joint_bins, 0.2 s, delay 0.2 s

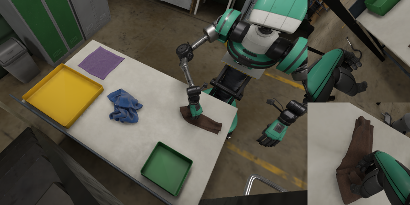R joints 68 28 -59 82 71 -88 -34, 524 -94 47, -9 -36 -93, 15 92 -37, 39, tips 15 19 124, 21 74 125, 4 74 125, -13 74 122, -27 76 109. L joints 25 53 -4 125 48 -90 30, 480 295 150, -2 -1 -100, -100 0 2, 41, tips 15 -19 124, 21 -75 125, 4 -74 125, -13 -75 122, -28 -77 109. Torso joints 230. Base. Camera 1090 26 1044, -40 -30 -86, -62 79 1

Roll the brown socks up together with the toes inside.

122 134 141 129 149 134 104 106 128 128 128 128 128 128 128 128 128 128 128 128 128 128 128 128 128 128 128 128 128 128 107 128 128 128 128 128 128 128 128 128 128 128 128 128 128 128 128 128 128 128
